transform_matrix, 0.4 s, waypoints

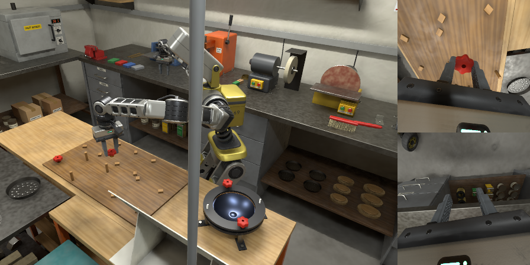R 182 -763 131, 0 1 -100, 77 -64 0, 52. L 521 240 147, 0 1 -100, 94 35 0, 33. Base. Camera 400 1269 823, -20 -84 -51, -98 22 3
right matrix: 0.642 0.767 0.000 0.182 0.767 -0.642 0.005 -0.763 0.004 -0.004 -1.000 0.131; gripper: 0.052
left matrix: -0.345 0.939 0.002 0.521 0.939 0.345 0.006 0.240 0.005 0.004 -1.000 0.147; gripper: 0.033
base: 0.000 0.000 0.000

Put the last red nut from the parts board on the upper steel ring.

right matrix: 0.642 0.767 -0.001 0.182 0.767 -0.642 0.006 -0.763 0.004 -0.004 -1.000 0.131
left gripper: 0.023
base: -0.001 0.000 0.047
